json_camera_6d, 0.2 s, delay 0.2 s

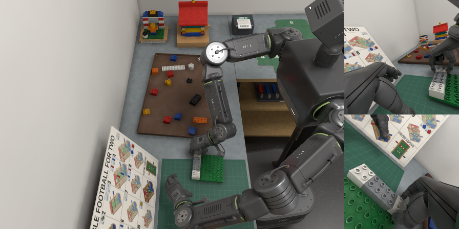R 108 172 1208, 4 61 79, -99 -8 10, 15, tips 11 20 103, 12 57 105, 5 38 52, -8 36 47, -18 35 43. L 39 274 1084, 24 5 97, 68 71 -21, 81, tips 13 10 103, 18 -89 104, 3 -90 105, -11 -90 102, -24 -88 86. Base. Camera 1093, -5 -61 -79
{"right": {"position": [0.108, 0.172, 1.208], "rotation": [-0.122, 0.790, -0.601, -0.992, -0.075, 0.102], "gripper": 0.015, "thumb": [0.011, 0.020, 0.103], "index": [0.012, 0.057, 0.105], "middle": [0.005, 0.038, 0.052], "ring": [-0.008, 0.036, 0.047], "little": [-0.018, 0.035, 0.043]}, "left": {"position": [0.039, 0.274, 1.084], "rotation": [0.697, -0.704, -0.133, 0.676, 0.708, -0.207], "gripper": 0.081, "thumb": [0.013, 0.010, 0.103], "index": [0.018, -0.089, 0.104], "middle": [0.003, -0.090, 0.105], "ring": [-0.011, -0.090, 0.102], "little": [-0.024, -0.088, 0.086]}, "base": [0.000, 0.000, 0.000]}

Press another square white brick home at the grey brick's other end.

{"right": {"position": [0.108, 0.172, 1.208], "rotation": [-0.120, 0.791, -0.600, -0.992, -0.073, 0.103], "gripper": 0.000, "thumb": [0.015, 0.049, 0.093], "index": [0.018, 0.027, 0.092], "middle": [0.005, 0.038, 0.052], "ring": [-0.009, 0.035, 0.047], "little": [-0.018, 0.036, 0.043]}, "left": {"position": [0.039, 0.274, 1.084], "rotation": [0.697, -0.705, -0.133, 0.676, 0.707, -0.208], "gripper": 0.081, "thumb": [0.013, 0.010, 0.103], "index": [0.018, -0.089, 0.104], "middle": [0.003, -0.090, 0.105], "ring": [-0.011, -0.090, 0.102], "little": [-0.024, -0.088, 0.086]}, "base": [0.000, 0.000, 0.000]}
